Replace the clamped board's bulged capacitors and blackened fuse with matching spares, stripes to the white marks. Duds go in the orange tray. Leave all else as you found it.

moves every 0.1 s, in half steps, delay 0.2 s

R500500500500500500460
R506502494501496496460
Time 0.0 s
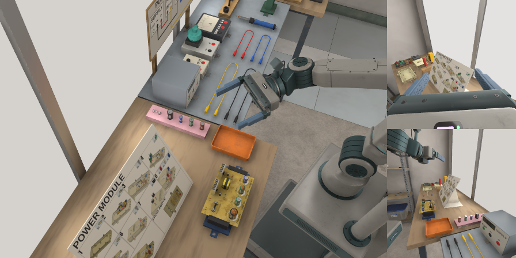C554 R529686401411522459457495590110e661651395

R514502488504490493460
R522504480507484487461
R532508472510478481500
R538512467512474479500
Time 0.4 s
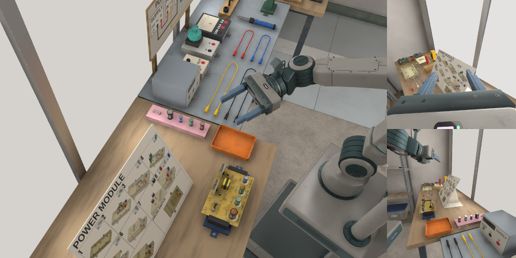C554 R532687399415527454451495587070e661651394

R540516467515472478500
R540520467517472480500
R540526467517472480500
R540532469517470480500
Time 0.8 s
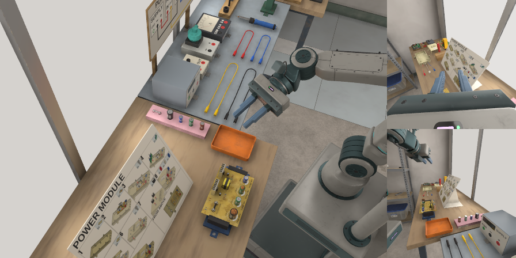C554 R540690392431544443435496576031e662651394

R539538474517470483500
R534548480517470486500
R531554482518468487500
R524560487518468487500
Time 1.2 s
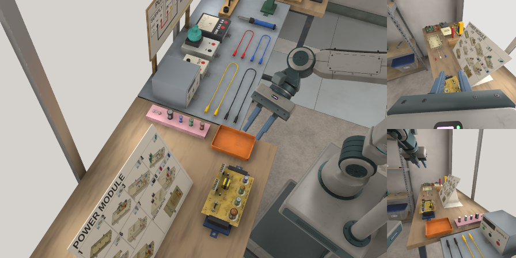C554 R548698386450559437420497560031e659650395

R518566493517468488500
R513572498515466490500
R507576504515464493500
R502582507514464494500
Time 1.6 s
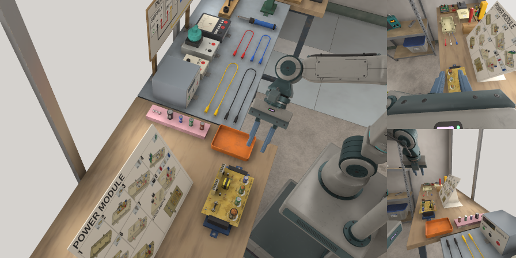C554 R552712384471570435408498539031e651650399

R499586510513464496500
R495590514511464497500
R490594516510464498500
R489592514507466498500
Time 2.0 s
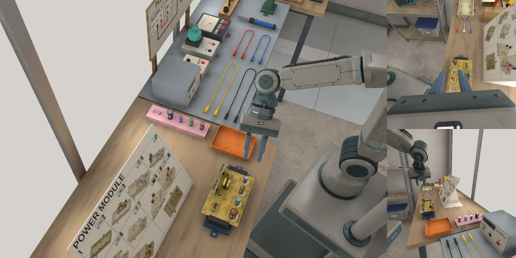C554 R551730386491577437401499514031e636650404

R490588510507470498500
R494570506506476500500
R499550499504482501500
R500528497503490500500
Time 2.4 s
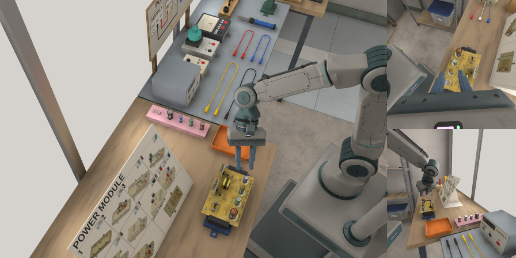C554 R549748388505580440400500492031e620654410

R500512497
R500502500
R501500501500500500500
hold
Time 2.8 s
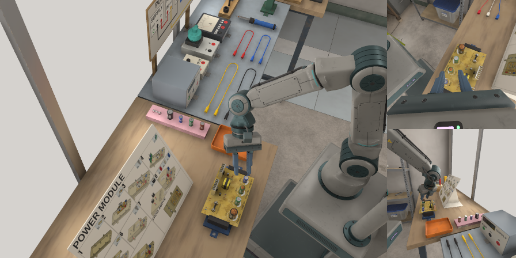C554 R549751388508581442401500487031e617655411

hold
R500502500
R503518494
R505536486
R507550479
R507554479501500501500
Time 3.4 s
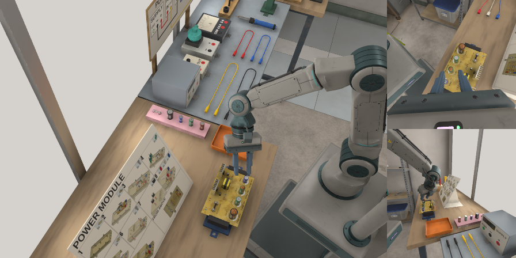C554 R550754387508581441401500487031e615655411

R507552479
R505544480
R504532484
R503522489
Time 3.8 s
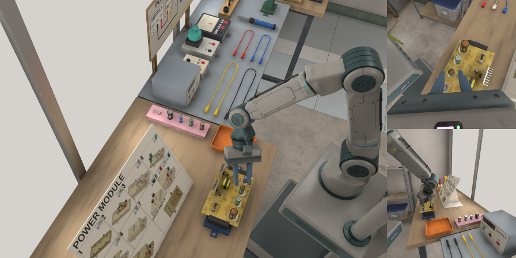C554 R551765383508581442401500487031e610657412

R501512493
R500504497
hold
R501498501500500500469
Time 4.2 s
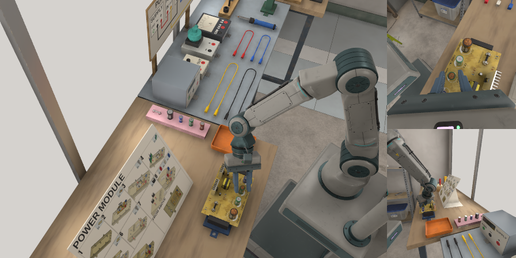C554 R551769380508581442401500487031e608658412

hold
hold
hold
hold
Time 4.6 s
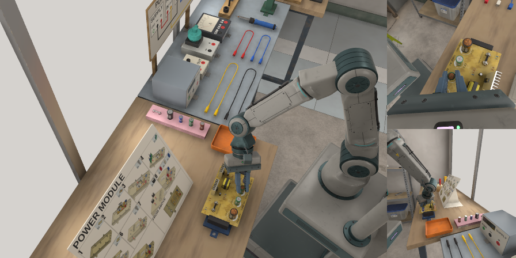C554 R551769380508581442401500487017e608658412

hold
R500492500
R500484500
R500474500
R501474501500502500500
R497474503500510500500
R496474507500520500500
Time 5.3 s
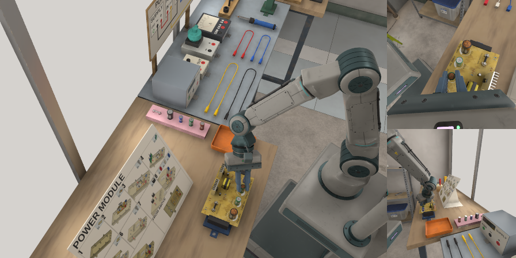C554 R551765380507581442401500487017e611657411

R493472516497532500500
R492470526497538500500
R491472536499540499500
R489478540500540500500
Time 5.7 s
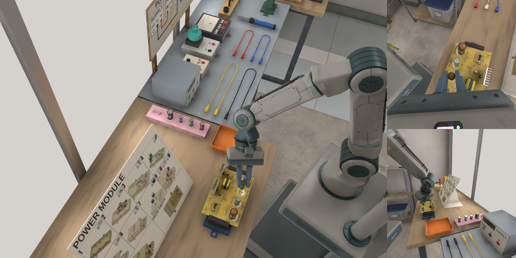C554 R550760383497581441400500504017e619654409

R488484544500540500500
R490486548500542500500
R488490550500542500500
R488494553500540500500
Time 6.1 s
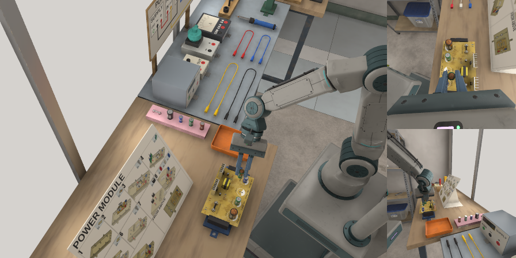C554 R548755391481580444406500533017e627652408

R488496555500540500500
R490498560500540500500
R489500564500542500500
R487502568500542500500
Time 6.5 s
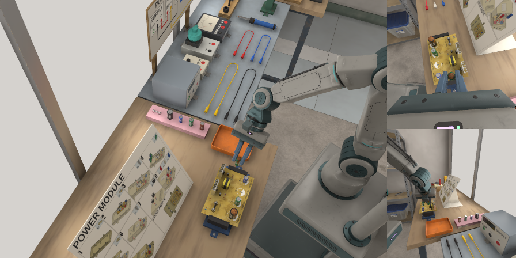C554 R546754403465580452419500559017e631651408

R487508574501540499500
R487512579503540500500
R486522589503540500500
R486530595500540500500
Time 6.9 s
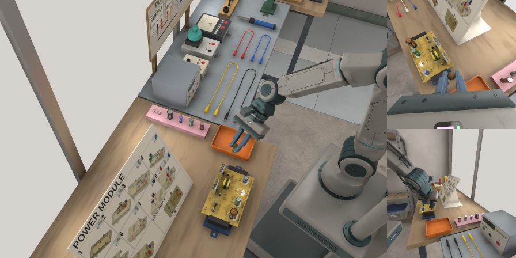C554 R544755417453580464440501580017e632651409

R488542588500538500500
R489552575501532499500
R495552548501524499500
R498542526501516499500
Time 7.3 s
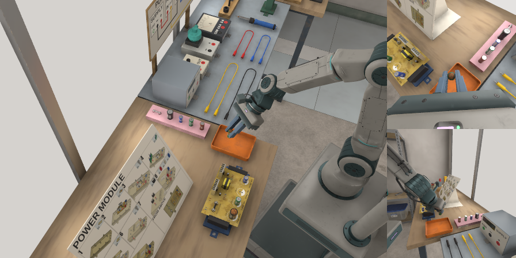C554 R542762436445581479464500593017e625653415

R500522508501508501500
hold
R500500500500500500500
hold
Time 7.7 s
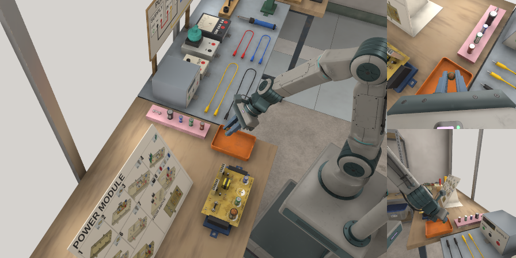C554 R541769441443581485474500596017e621654418

hold
R497514500
R496526499
R496532499
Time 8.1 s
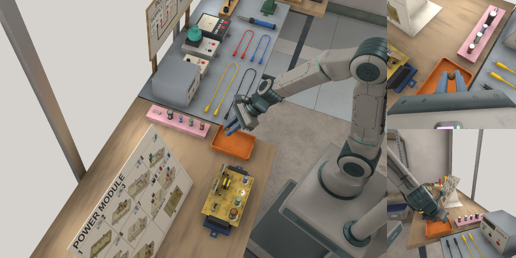C554 R541769441443581485474500596017e621655419

R500526500
R500520500
R500514500500500500510
R500508500500500500509
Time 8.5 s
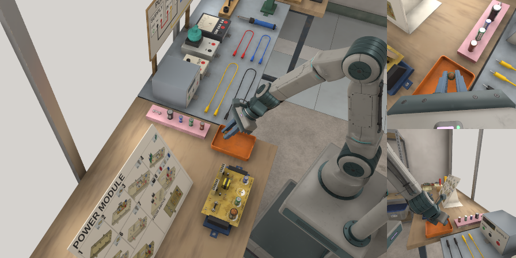C554 R541775441444581485474500596017e616657422

hold
hold
hold
hold
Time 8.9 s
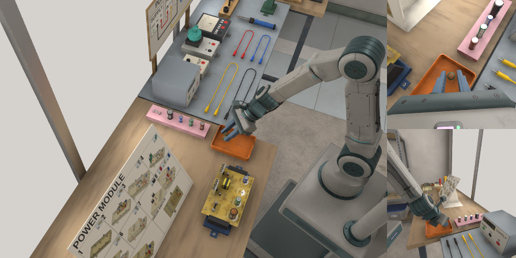C554 R541777441443581485474500597026e616657422

R500496500
R504482501
R506464503
R499446507500510506500
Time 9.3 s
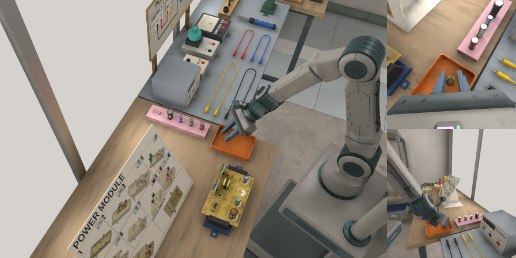C554 R541776441444581485474500596026e617656422

R483438512500520511505
R461438518503528514500
R440444522503534514500
R430456524502538510500
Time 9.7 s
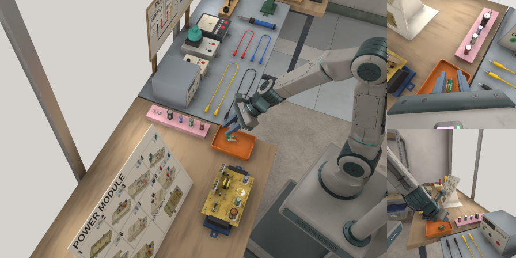C554 R539765443438578490483498598030e624653416

R430470524500538508500
R431488525500540506500
R437504525497540503500
R449518521497536500500
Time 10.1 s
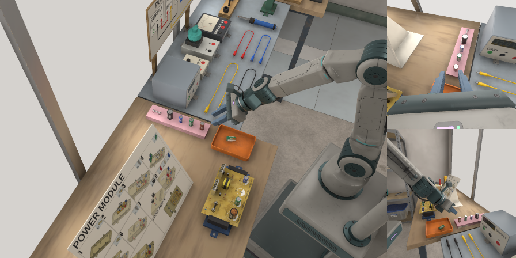C554 R525757448433573509510497599031e621654415

R464526518496532499500
R476524510497524500500
R487518510499516499500
R494508506500508500500
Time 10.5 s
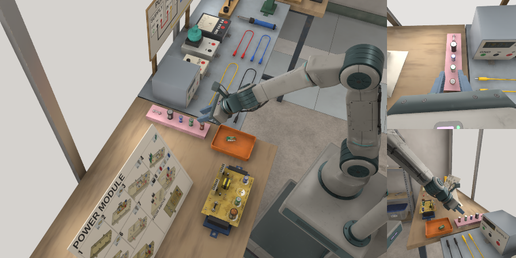C554 R515761452437574523534500594031e609658410

hold
hold
hold
R490516504
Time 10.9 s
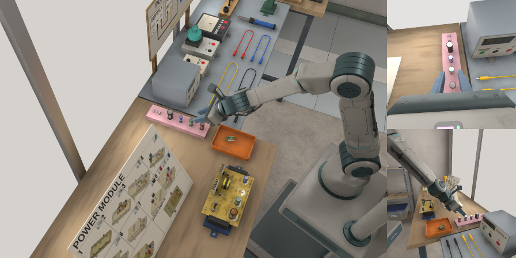C554 R514763453438574526539500592031e606659408

R479534507
R473544510
R475540512
R480530509
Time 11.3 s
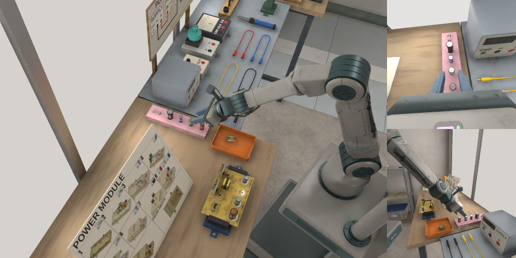C554 R511768454438574526539500592031e599662407

R486522506
R492510503
hold
R500500500
